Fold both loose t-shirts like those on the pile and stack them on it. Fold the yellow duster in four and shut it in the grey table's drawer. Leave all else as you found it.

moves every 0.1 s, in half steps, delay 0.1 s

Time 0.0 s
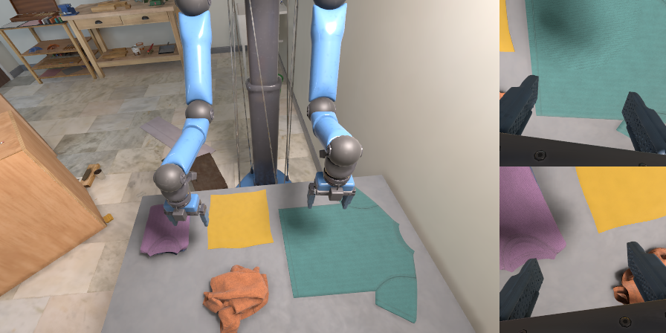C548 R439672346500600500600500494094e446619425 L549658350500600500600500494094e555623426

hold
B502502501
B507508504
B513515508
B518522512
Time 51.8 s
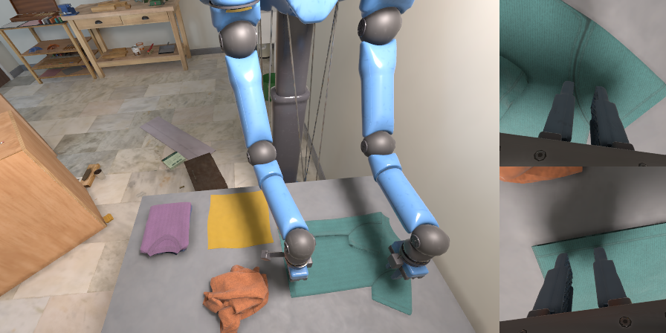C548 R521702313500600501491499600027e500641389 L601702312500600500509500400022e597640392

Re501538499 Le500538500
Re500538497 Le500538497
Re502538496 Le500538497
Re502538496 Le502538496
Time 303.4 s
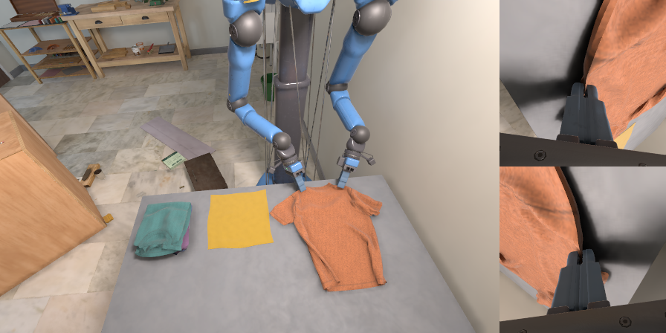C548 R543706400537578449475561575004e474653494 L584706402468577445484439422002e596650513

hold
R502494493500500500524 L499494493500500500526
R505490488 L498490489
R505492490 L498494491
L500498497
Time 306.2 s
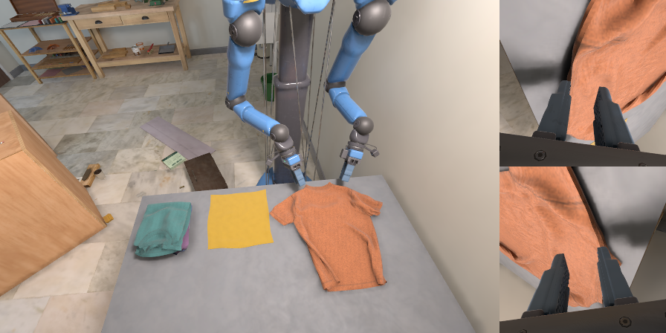C548 R540697402534579449482559579034e473652495 L586697405472579446491442419028e596649515

R491486484517530495500 L506486486515470508500
R488486484516530494500 L508488488517470507500
R487486482516530494500 L509488486515470505500
R488488481516532497500 L508488485515468505500
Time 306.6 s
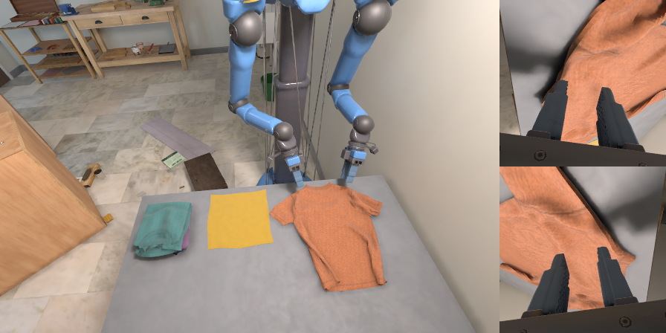C548 R538694398526584452503548587034e478654490 L588694402479584450513452413034e598651510

R487492482516532497500 L509490484517468507500
R485494481517530495500 L509492484517470507500
R484494479517530495500 L511496485517470507500
R484496479516530497500 L512498484517470507500
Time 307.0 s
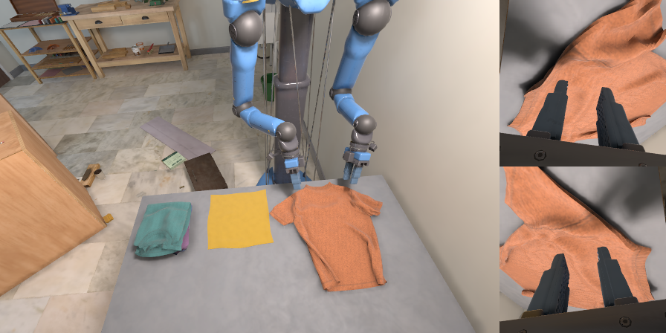C548 R535692394519589458526537589034e483656484 L590692398486589456536463414034e599654502

R484498479516530497500 L512498481517470507500
R481500479517532495500 L515500481515470505500
R480502478516532494500 L518502481515470505500
R479502476514530495500 L521502478517468507500
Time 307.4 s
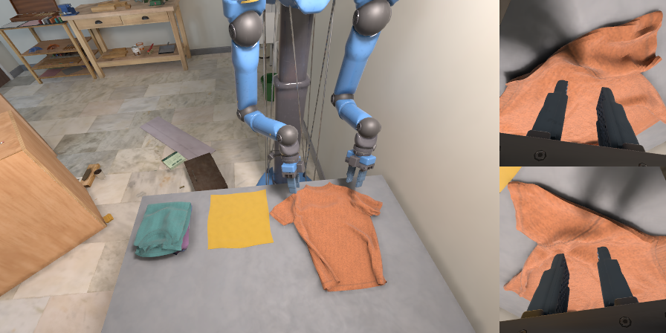C548 R531692389513593466548524584034e488657477 L593692394491593464556475421034e599656492

R476504476516530497500 L528502477517468507500
R474502475517530495500 L531502478515470505500
R473504473517530495500 L532504476515470505500
R470504473516532497500 L534504475517470507500
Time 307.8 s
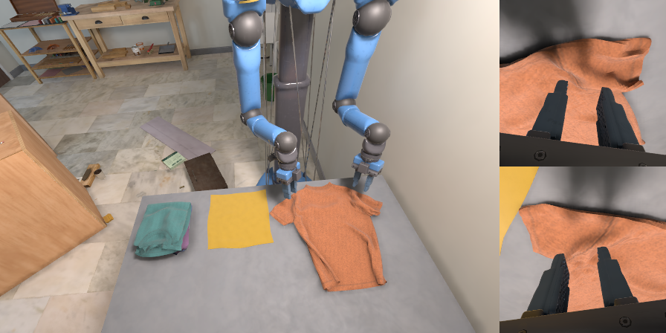C548 R526693384510596475567512573034e492657469 L600693389494596474575487435034e599657480

R470504473516532497500 L534504475517470507500
R470506473516530497500 L534506478515470505500
R472508472514530495500 L534508478515468505500
R472510472516530494500 L534510478515468505500
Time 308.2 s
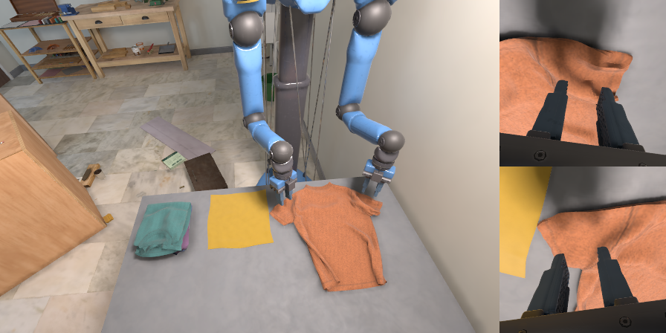C548 R520694377508599485583502556034e494657459 L607695384494599485588499453034e600657468

R472520472517530495500 L532518479515470505500
R473528473516530497500 L531528478514470506500
R478526479511526498500 L526526482512476505500
R485520484509518498500 L519520488508484503500
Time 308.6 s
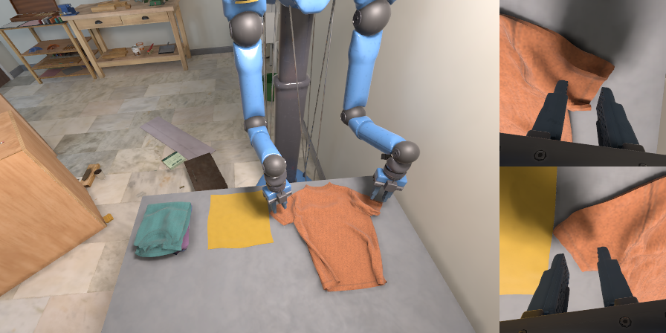C548 R514699371509599495593493536034e495655451 L614699379491599494597507475034e603655459

R492510491 L510510496504492502500
R497502500500502500500
hold
hold
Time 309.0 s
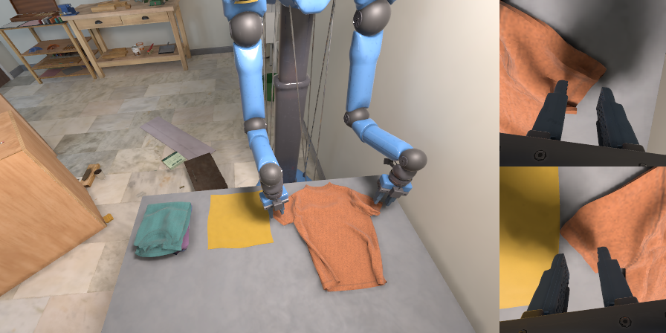C548 R512701370510600498595491530034e495655449 L616701378490599497598509481034e604655457

R501508499 L499508499
R503516497 L500518497
R503526497 L500526497499498499500
R504532499 L500530497
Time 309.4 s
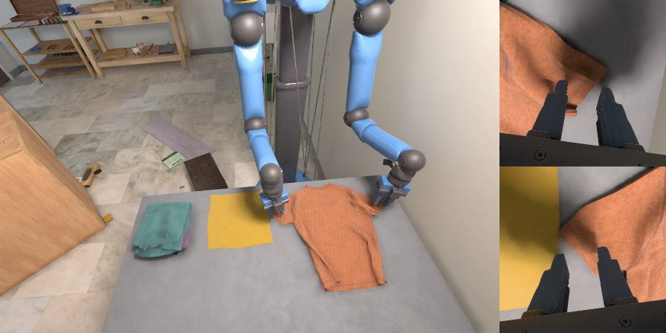C548 R513704369510600497595492530034e495655449 L616704378490599497598509481034e604655457

R504526499 L500526497
R504518499 L500520497
R501510499
L500502500
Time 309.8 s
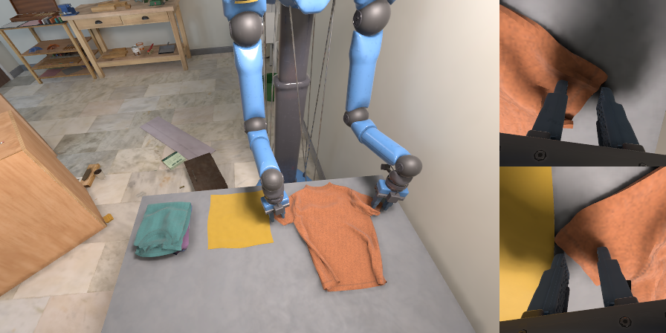C548 R514709369510600498595492530034e495655449 L616709378491600497598508481034e604655457

hold
hold
R499500501 L500500500
R500504500 L500502500
R500506500 L500502500
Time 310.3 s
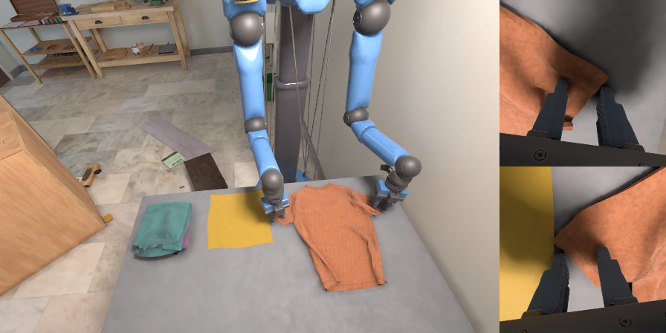C548 R513710369510600497595492530034e495655449 L616710377491600496598508481034e604655457

R501506501 L500502500
R501506501 L500502500
R501508501 L500502500
L500504500
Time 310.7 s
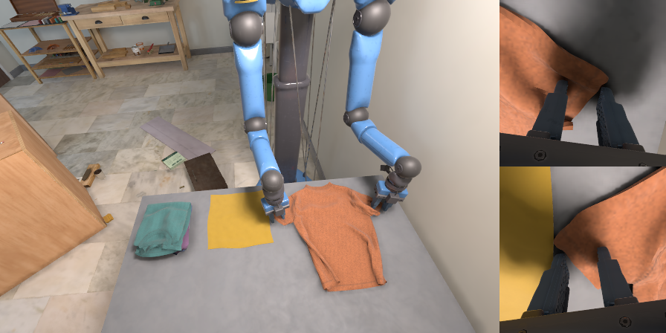C548 R513710369509600497595492530034e495655449 L616710377491600496598508481034e604655457

L500504500
R501506501501500499492 L499504501500500500492
R503506503 L496504501
R505506503500500497490 L494504503500500500490
R508506503 L494504503
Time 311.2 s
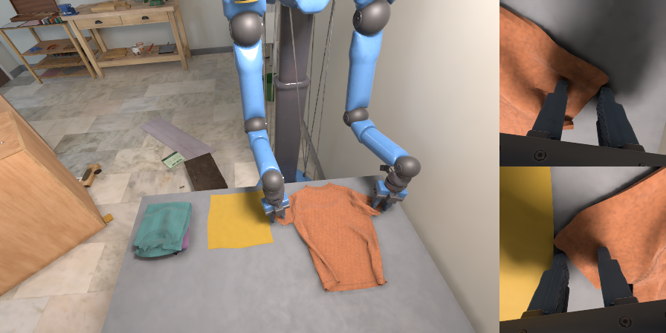C548 R513710369509600497595492530033e495655449 L616710378491600496598508481024e603655458

R508506503501500499490 L494504503501500501490
R510506505501500499490 L494504500501500501490
R508506503501500499495 L494504500500500500496
R508506503 L493504501
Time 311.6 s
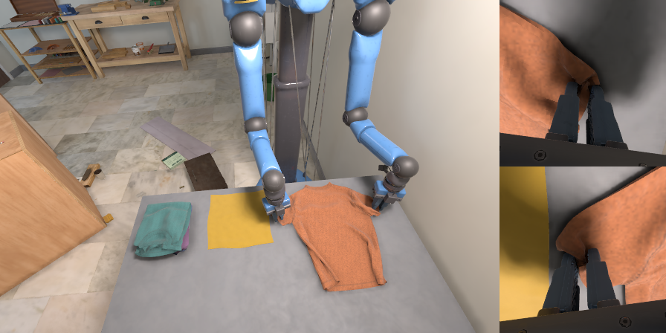C548 R515710369510599497595491530011e495655449 L615710378491600496598508481011e603655458

R505506503500500500497 L493504501501500501496
R505506503 L493504501
R505508503500500500495 L493504501500500500495
R505508503 L493504501
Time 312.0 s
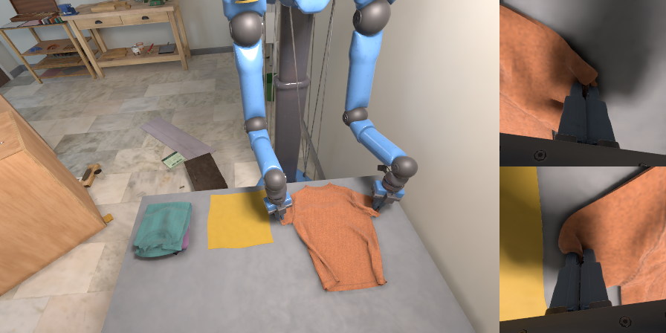C548 R516710370510599497595491530003e495655450 L613710378491600497598508481003e603655458

R505506503
hold
R501508501 L499506501
hold
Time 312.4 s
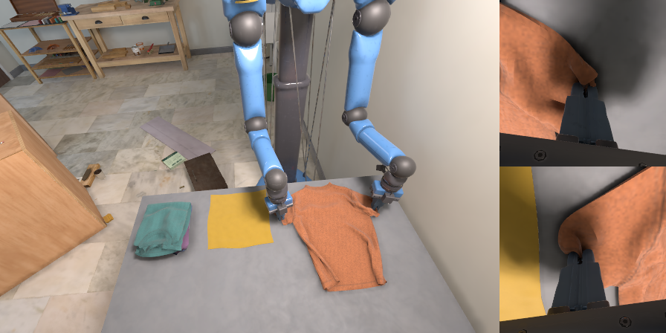C548 R517710370510599497595491530003e495655450 L613710378491600496598508481003e603655459

hold
hold
L499504501
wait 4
R501504501501500499500 L496490498497496497500
R501502501502500496500 L492476500490494492500
R499498501502500490500 L486458499485492486500
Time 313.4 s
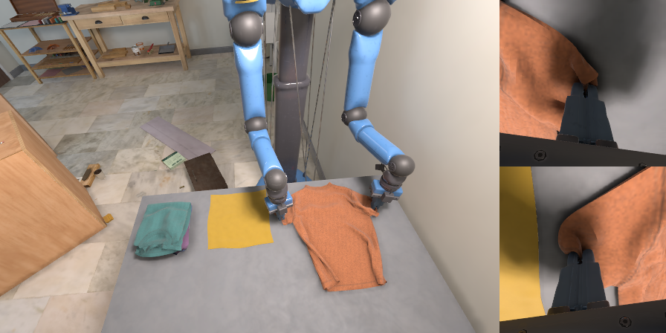C548 R517710370512599497595490530003e495655450 L612708378494600493598505483003e602656461

R499494501501502489500 L477448499482490483500
R499492501501502489500 L469446498482488483500
R499492501501502489500 L462448499482488483500
R500492500501500489500 L458454498485488484500
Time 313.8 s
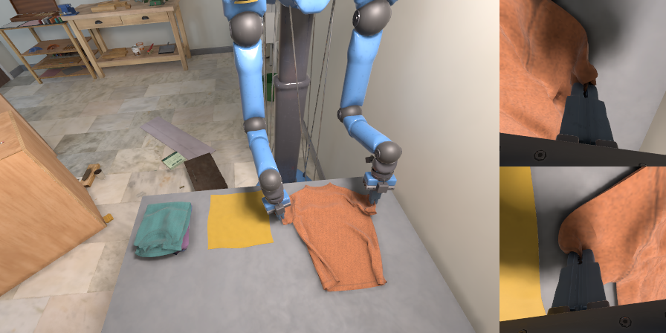C548 R517709370520598498594481529003e494655450 L605696378508598480599490492003e599657467

R500490500501500489500 L455460498487488485500
R500492500501502489500 L449468497489488485500
R500496500501502489500 L446472497489488485500
R500498500501502489500 L444478497489488485500
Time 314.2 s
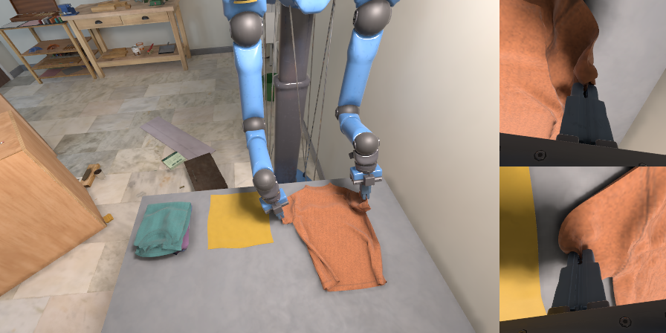C548 R517707370528596498592473528003e493655451 L594688377522594473598478502003e597657468

R500498500501500489500 L441484497492486485500
R500500500499500487500 L439492498496486487500
R500500500499502487500 L439500498499488487500
R500500500501502489500 L441508497501488486500
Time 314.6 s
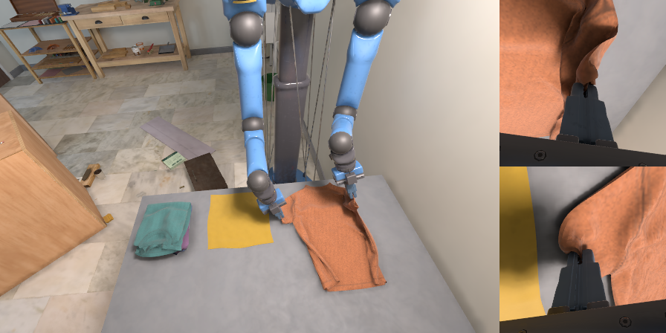C548 R517707370537593498589465528003e492655451 L581687376534590472594468513003e592656463

R500500500501500489500 L441512497502486485500
R500500500501500489500 L444520497502486485500
R500500500501502489500 L448528499505488485500
L453536499508488485500
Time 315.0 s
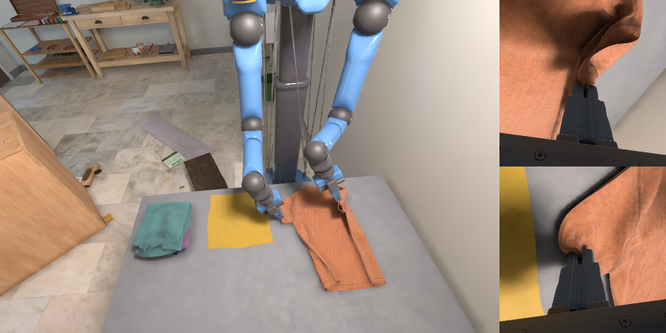C548 R517707370545589498586457527003e491655451 L569691376548585478587456521003e584653454

L458542498508488485500
L465548497511488485500
L472550498511488485500
L482542500508492488500
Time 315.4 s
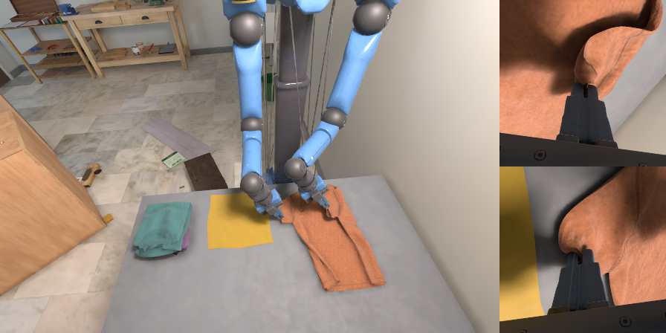C548 R517707370545589498586457527003e491655451 L561701375560579490579444526003e574647444

L490532501506494492500
L496516501
hold
L501500501
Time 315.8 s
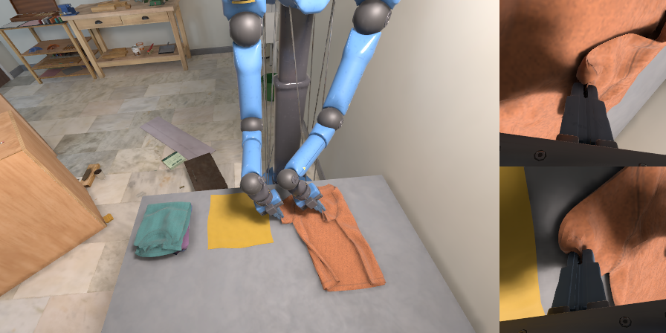C548 R517707370545589498586457527003e491655451 L559706375563578493576441526003e571645441

L501500501501500499500
hold
hold
R500498500511498488500 L507494502500500500525
